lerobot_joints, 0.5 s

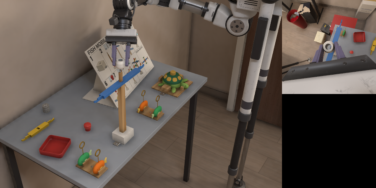R joints -6 102 -77 88 -66 67 -17, 520 550 362, -26 56 -79, 92 40 -1, 35. Torso joints 668. Base. Camera -111 1557 1040, 39 -72 -57, -88 -47 0
{"j1.pos": -6.4, "j2.pos": 102.1, "j3.pos": -77.3, "j4.pos": 87.8, "j5.pos": -66.4, "j6.pos": 66.5, "j7.pos": -17.4, "grip.pos": 32, "t1.pos": 667.6, "forward.pos": 0.0, "left.pos": 0.0, "turn_left.pos": 0.0}

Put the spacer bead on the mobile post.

{"j1.pos": -6.1, "j2.pos": 101.7, "j3.pos": -77.5, "j4.pos": 87.9, "j5.pos": -66.5, "j6.pos": 66.4, "j7.pos": -17.7, "grip.pos": 23, "t1.pos": 667.6, "forward.pos": -0.1, "left.pos": 0.2, "turn_left.pos": 0.0}
